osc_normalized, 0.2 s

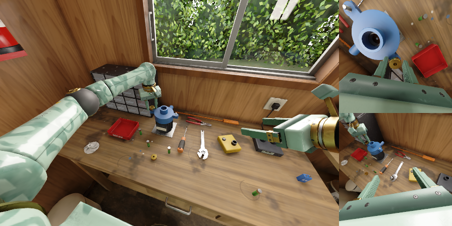R 436 -167 313, 58 52 -63, 67 -74 1, 91. L 600 278 162, 0 0 -100, -62 78 0, 39. Base. Head 17 41. Camera 129 25 576, 72 22 -66, 29 -96 0

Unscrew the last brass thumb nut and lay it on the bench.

[0.000, 0.000, 0.000, 0.000, 0.000, 0.000, -0.65, 0.003, 0.003, -0.002, -0.002, -0.001, -0.711, 0.29, 0.000, 0.000, 0.000, 0.000, 0.000]
